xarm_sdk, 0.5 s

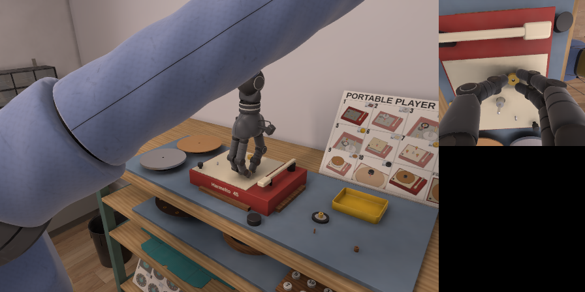R 701 -184 88, -1 1 -100, -99 14 1, 13, tips 0 -18 176, 15 17 177, -15 17 178. Base. Camera 29 -657 506, 69 61 -39, 65 -76 -3
arm.set_servo_cartesian([701.1, -184.2, 88.3, 179.4, 0.5, -97.8])
arm.set_gripper_position(73)
arm.move_thumb(0.0, -18.4, 176.2)
arm.move_index(15.2, 17.0, 177.2)
arm.move_middle(-15.2, 17.3, 177.6)
base.move(0.0, 0.0, 0.0)

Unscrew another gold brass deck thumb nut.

arm.set_servo_cartesian([699.9, -182.7, 87.9, 179.8, 0.5, -41.6])
arm.set_gripper_position(0)
arm.move_thumb(0.0, -12.0, 173.8)
arm.move_index(15.2, 12.5, 175.8)
arm.move_middle(-15.2, 12.8, 176.1)
